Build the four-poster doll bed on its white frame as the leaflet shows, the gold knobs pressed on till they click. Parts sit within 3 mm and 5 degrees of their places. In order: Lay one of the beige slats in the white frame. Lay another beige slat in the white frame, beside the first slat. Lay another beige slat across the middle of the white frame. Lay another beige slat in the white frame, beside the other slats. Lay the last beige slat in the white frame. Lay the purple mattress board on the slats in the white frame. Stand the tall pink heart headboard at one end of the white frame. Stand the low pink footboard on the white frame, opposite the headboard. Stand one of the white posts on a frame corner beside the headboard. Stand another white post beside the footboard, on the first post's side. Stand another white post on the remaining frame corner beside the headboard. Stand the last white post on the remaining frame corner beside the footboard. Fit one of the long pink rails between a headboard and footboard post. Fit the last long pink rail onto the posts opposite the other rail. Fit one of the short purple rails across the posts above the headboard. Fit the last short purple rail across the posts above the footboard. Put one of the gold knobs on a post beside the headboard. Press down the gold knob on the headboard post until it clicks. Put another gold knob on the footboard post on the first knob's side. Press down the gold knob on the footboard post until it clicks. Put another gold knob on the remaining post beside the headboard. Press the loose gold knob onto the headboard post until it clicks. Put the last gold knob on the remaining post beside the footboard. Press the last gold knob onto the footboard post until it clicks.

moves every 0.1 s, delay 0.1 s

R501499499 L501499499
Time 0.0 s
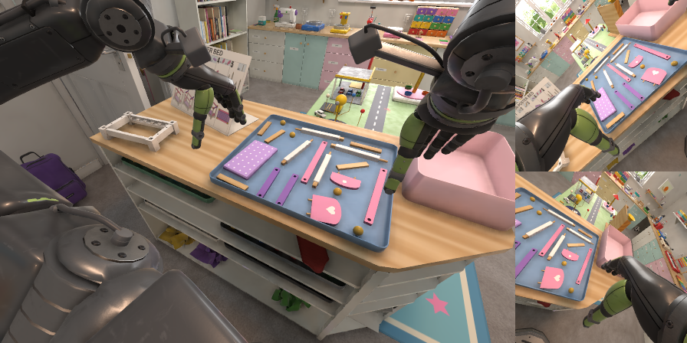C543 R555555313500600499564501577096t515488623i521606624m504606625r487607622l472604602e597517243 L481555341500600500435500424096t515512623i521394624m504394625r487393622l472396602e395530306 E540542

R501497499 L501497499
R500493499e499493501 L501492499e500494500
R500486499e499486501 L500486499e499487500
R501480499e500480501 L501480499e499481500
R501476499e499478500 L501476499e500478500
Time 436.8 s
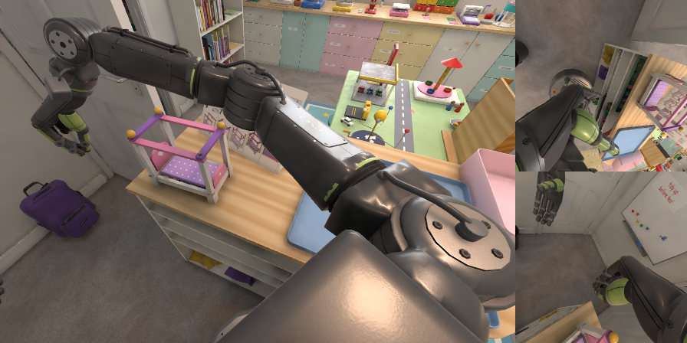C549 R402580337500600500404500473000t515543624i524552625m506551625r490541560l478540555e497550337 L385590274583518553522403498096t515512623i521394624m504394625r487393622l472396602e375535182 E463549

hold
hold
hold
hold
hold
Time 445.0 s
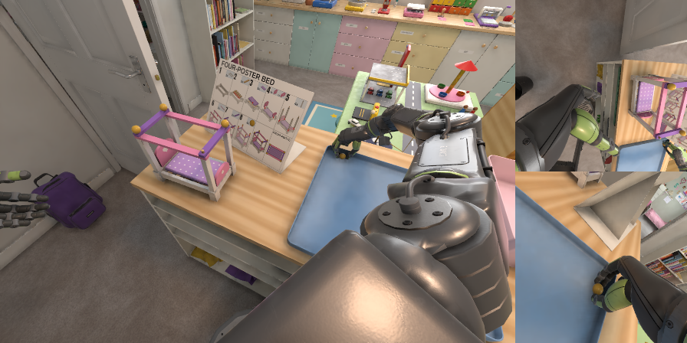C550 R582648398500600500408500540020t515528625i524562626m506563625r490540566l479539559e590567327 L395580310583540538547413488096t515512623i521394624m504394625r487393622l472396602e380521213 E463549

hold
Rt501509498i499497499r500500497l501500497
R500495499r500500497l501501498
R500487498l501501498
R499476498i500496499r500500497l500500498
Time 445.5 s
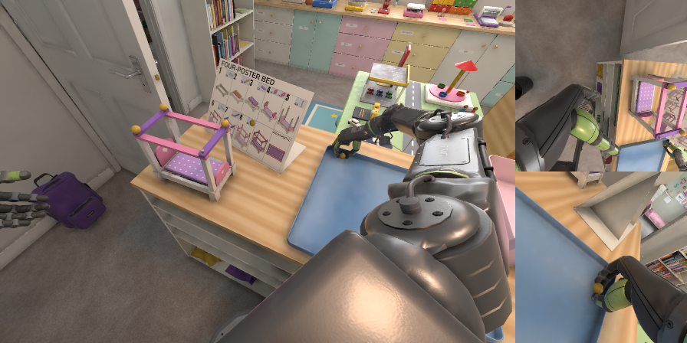C550 R582647398500600500408500540017t515530624i523563625m506562625r490540562l479540556e590567327 L395580310583540538547413488096t515512623i521394624m504394625r487393622l472396602e379521213 E463549

R498465498t500508498m500495498r500500497l500500498
R494457496
R488453494500501500500
R480454491500502500500r500501499l500501499
R471459488500503500500
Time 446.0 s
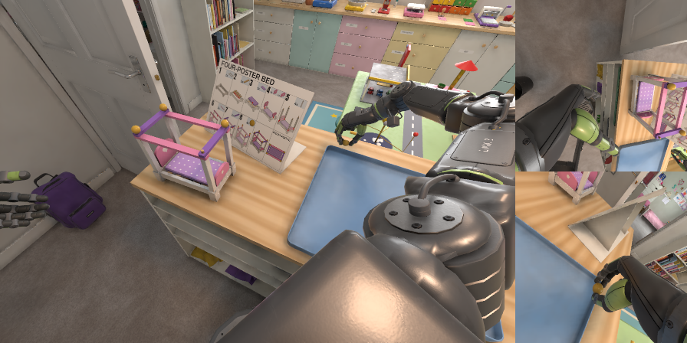C550 R578627397500600500409500541017t515530625i524563625m507562625r490540559l479540553e599555320 L395580309583540538547413488096t515512623i521394624m504394625r487393622l472396602e379521213 E463549

R464466485500503500500
R459472483500504501500r500501499
R456477482500504501500
R454481481500504500500
R454483481500504500500
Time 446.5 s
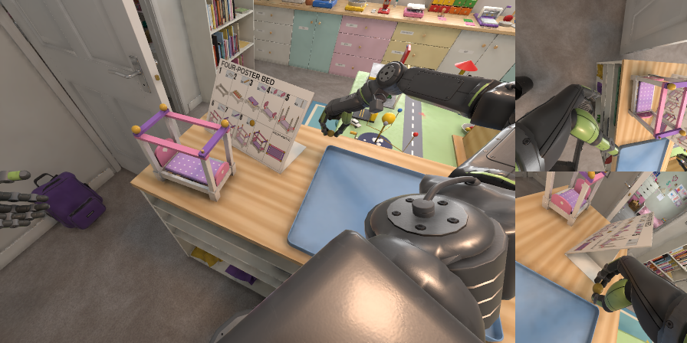C550 R557611388501600500412500547017t515530625i524563625m507562625r490542558l478541553e606547311 L395580310584540538547413488096t515512623i521394624m504394625r487393622l472396602e379521213 E463549

R454483481499504501500
R454483481499504501500
R454483480500504501500
R453482480500504501500
R454482481500504500500
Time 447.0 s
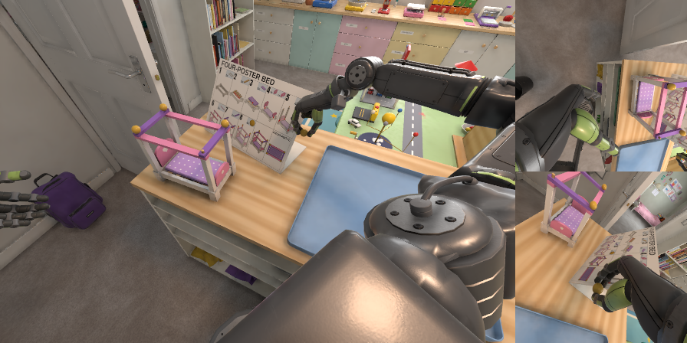C550 R532602378500600500415500553017t515530625i524563625m507562625r490542558l478541552e605546312 L395580310583540538547413488096t515512623i521394624m504394625r487393622l472396602e380521213 E463549

R454482481500504500500
R454482481500504501500
R454483481500504501500
R453483481500504500500
R453482481500504500500
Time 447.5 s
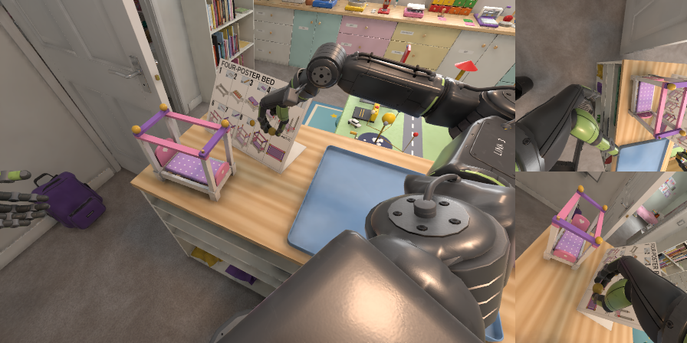C550 R507593369500600500419500559017t515530625i524563625m507562625r490542558l478541552e597554322 L395580310583540538547413488096t515512623i521394624m504394625r487393622l472396602e380521213 E463549

R454482481500504500500
R454483480500504500500
R454483480500504500500
R454485480501503500500
R454488480501502500500e447501520
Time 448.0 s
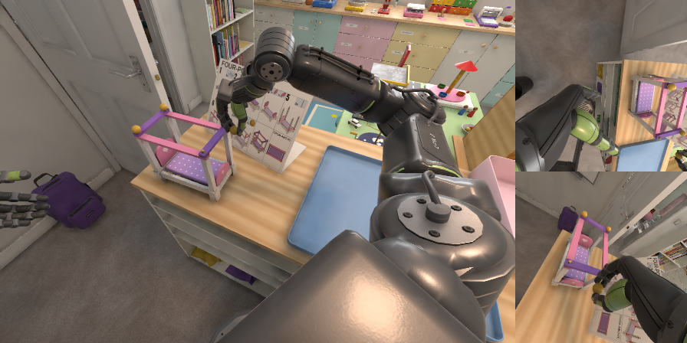C550 R482585359500600500424500565017t515530625i524563625m507562625r490542558l478541552e575563338 L395580310583540538547413488096t515512623i521394624m504394625r487393622l472396602e380521213 E463549

R458497482
R465508485500501500500
R477516490 L501498499
R490519495
R499514498t501507499m499494498
